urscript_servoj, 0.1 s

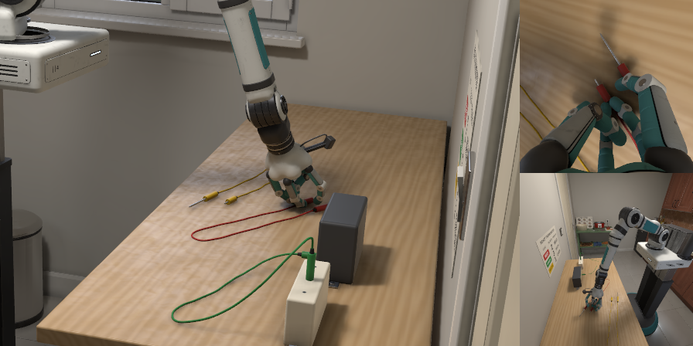R joints -19 60 100 107 18 39, 606 263 19, 29 41 -87, -49 -71 -50, 20, tips 0 28 100, 33 -11 146, 9 9 147, -8 9 147, -33 -11 146. Torso joints 857. Camera 904 -1525 658, -21 93 -31, 97 24 6
servoj([-0.3249, 1.0507, 1.7483, 1.8662, 0.3136, 0.6887])
rq_move(223)
set_thumb([0.000, 0.028, 0.100])
set_index([0.033, -0.011, 0.146])
set_middle([0.009, 0.009, 0.147])
set_ring([-0.008, 0.009, 0.147])
set_little([-0.033, -0.011, 0.146])
set_torso([0.857])

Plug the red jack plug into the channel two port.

servoj([-0.3248, 1.0529, 1.7474, 1.8678, 0.3137, 0.6867])
rq_move(219)
set_index([0.034, -0.011, 0.147])
set_middle([-0.001, 0.014, 0.145])
set_ring([0.001, 0.015, 0.146])
set_little([-0.033, -0.011, 0.147])
